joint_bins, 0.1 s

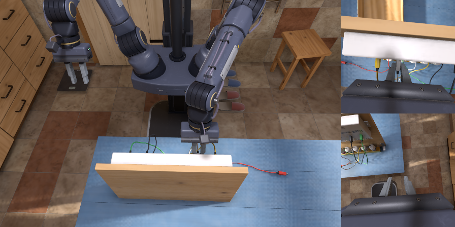R joints -6 -11 -6 102 -21 69 1, 386 -321 1143, 34 0 -94, -1 -100 0, 31. L joints -21 39 -1 77 -30 55 32, 599 86 1014, 33 0 -94, 0 -100 -1, 13. Torso joints 498. Base. Camera 919 41 1707, -57 -6 -82, -4 100 -5

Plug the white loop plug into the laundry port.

128 128 128 128 128 128 128 72 129 129 128 125 128 129 127 1 128 128 128 128
